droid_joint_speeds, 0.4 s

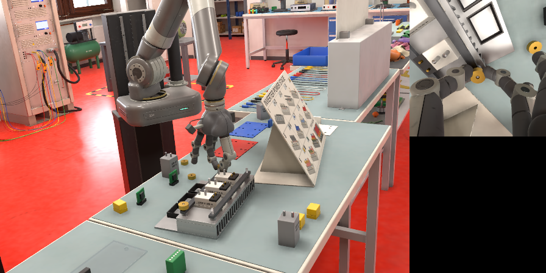R joints -41 31 -40 117 17 49 140, 531 52 80, 0 0 -100, -99 -16 0, 14, tips 0 -20 174, 30 95 176, 0 18 177, -30 95 176. Torso joints 723. Base. Camera 1642 -447 606, -87 36 -34, 41 91 -8

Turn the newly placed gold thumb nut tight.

[-0.11, 0.06, -0.15, 0.00, 0.11, 0.05, 0.46, 0.98, 0.000, 0.000, 0.000, 0.000, 0.000, 0.000, 0.000, 0.000, 0.000, 0.000, 0.000, 0.000, 0.000, 0.000, 0.000, 0.003]
